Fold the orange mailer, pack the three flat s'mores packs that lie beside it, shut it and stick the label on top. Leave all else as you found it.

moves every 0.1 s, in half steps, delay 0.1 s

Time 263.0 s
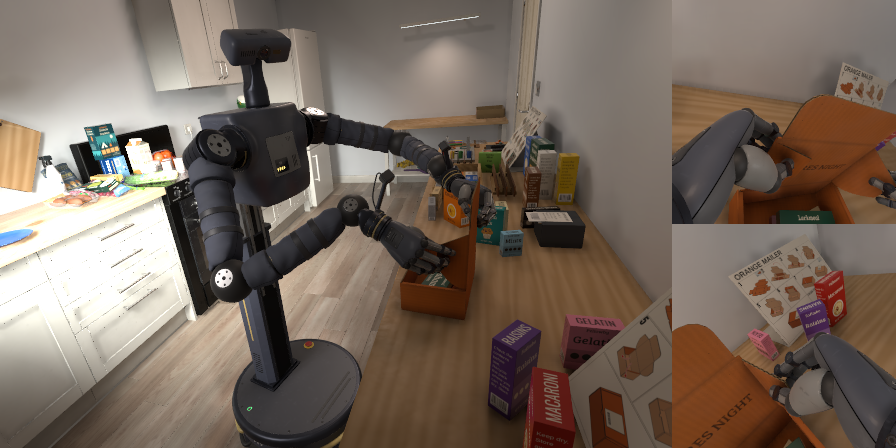C522 R553594422583554513516499401000t518536624i525552626m505550624r488549620l473549609e437600426 L582591461467547418407499537002t515458621i521442624m504441624r487440621l473440609e558564588

R500498529501488498500t499501499m500501500r500501500l500501500
R505496527502484496500t499497499i499501498m500507500r500507500l500506500
R508492526502482496500t498497500i499504499m500507501r500508501l500508500
R504492526502484496500t497488500i498510498m500512501r500512501l499518501 L493500497497502497500
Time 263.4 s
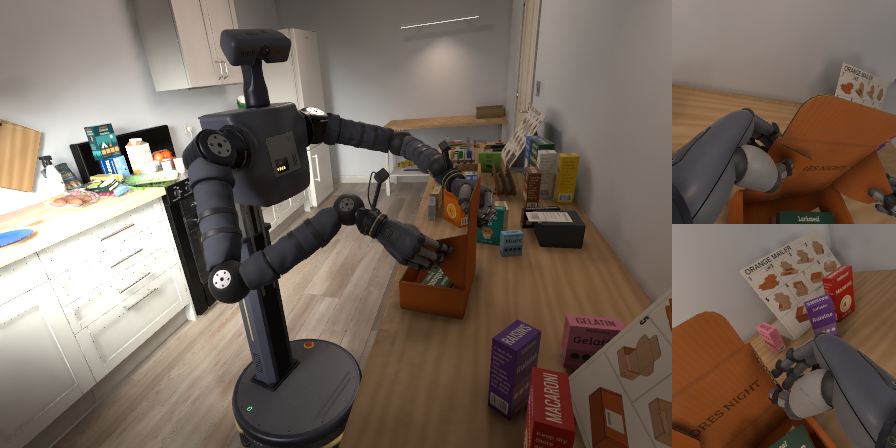C522 R553594427583553519523499403010t517532624i526561627m505553624r488553620l473551609e435601426 L582591461467548418407499537002t515458621i522442624m504441624r487439621l473439609e558564588

R496496522500488496500t497484499i496512497m500516501r500514501l500520500 L488500497495504491500
R486502516499492497500t498485499i496509496r500510500l500515500e480496491 L485502500493504486500
R479508512t500496500i496505497r500510500l501508499 L479502503491504481500
R476512509t501503500i497501498l500503500 L472504507490504478500t500484494i499512496m500508497r501501500
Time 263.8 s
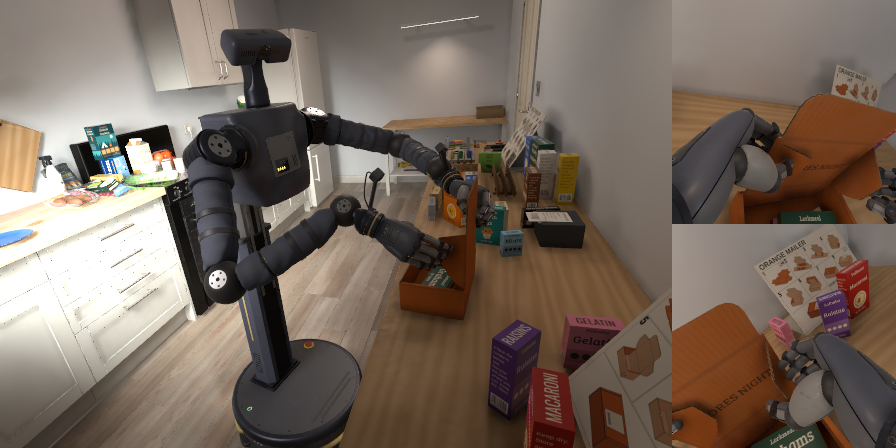C522 R553593431582551526530499405037t515520624i522575625m505568625r488566622l472570610e432600425 L581591461468547418408504538002t515458621i522442624m504441624r487440621l473440609e557567588

R476514509t501505501i498498500m499501500l500502500 L472508509490502478500
R478518510i498496500 L471510511488500477500
R480518511i499495501 L470512513489500475500t500483493i498514495m501509496
R481520509i500494501 L471516511489500475500
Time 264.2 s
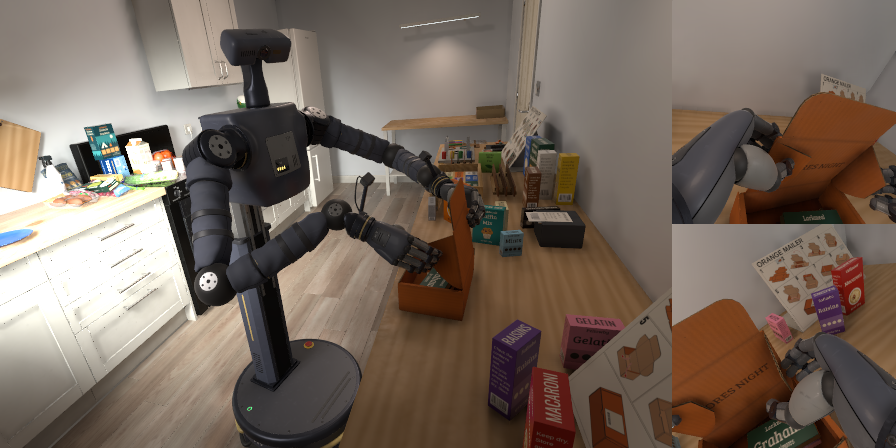C522 R547596434582551526531499405041t515520624i518578623m504573625r488574621l473575609e427601425 L576591463475546415411523539002t515457622i522441625m504441624r488440621l473440609e551578592

R481520509i501494502 L472518509490500478500
R482522510 L471522511490500478500
R483522508i501495501 L472526509490500478500
R485522504i501495500 L474528508490500478500
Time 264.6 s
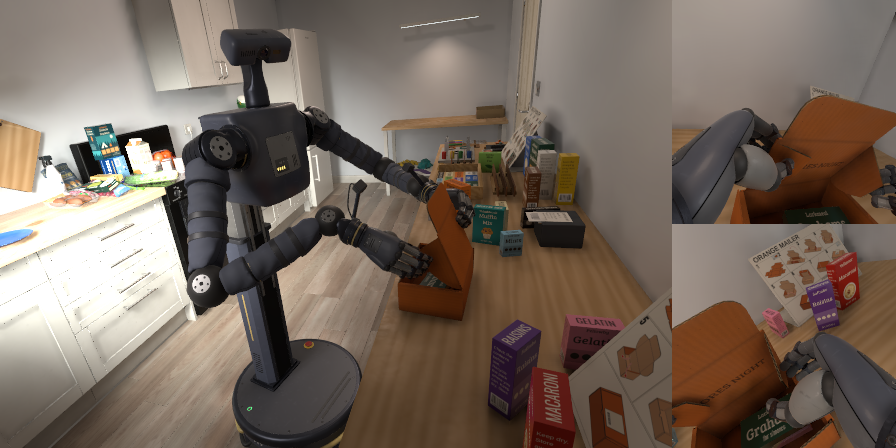C522 R543600435582551526531499405039t515520625i518576625m504573625r488574621l473576609e422603427 L571593465482543412416539537002t515457622i520441625m505441625r488440621l473440609e541591595

R483520499i501495500 L475530506491500476500m500510495
R478512486i502496500e469488486 L477532507491500476500
R469502471t500504500m500497500r500496500l500497500 L478534505490498478500
R459494455t500506499i502497499m500499500r500493500l500493500 L486530502493498486500
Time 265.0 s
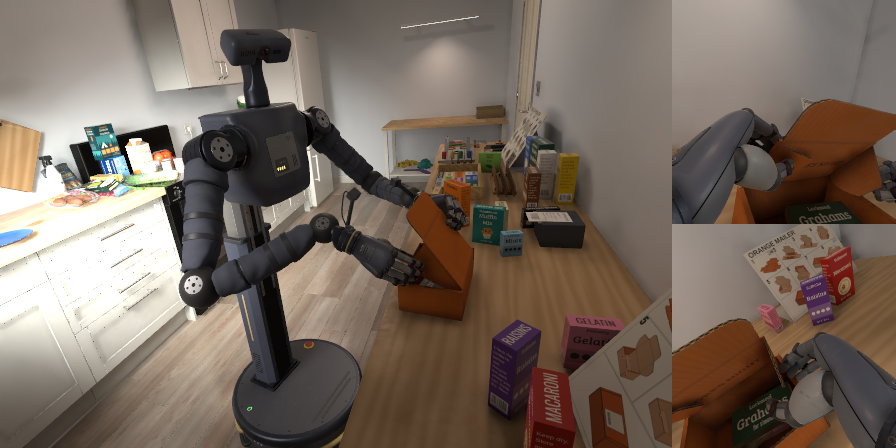C522 R538604435582551526531499405037t515520625i519571626m504573625r488574621l473576609e416603427 L565597468489538408426559533002t514458622i520442625m504441624r488439622l473440609e529602595

R454490446t500509498i501496499m500498500l500494500 L491524500497500492500
R460488449t500509498i500495499m500498499 L498518499500500496500
R469490457t500501500i500498500m500497500
R483494475t500502500m500499500
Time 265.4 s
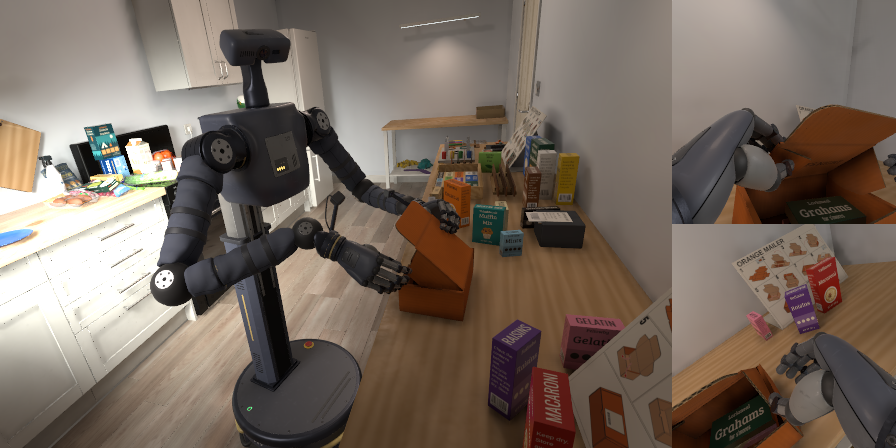C522 R529602425582551527531499405025t515529623i521567625m504571625r488567621l472569610e405596421 L563600468493535407432567530002t514459623i520442625m504441624r488439622l473439609e521608594

Rt501511497i500494499m500496499
Rt500499500i500501500m501500500
Rt500505499i500497500m500498500
R501502498t499492502i500504501m500500501 Li500511495m500511494
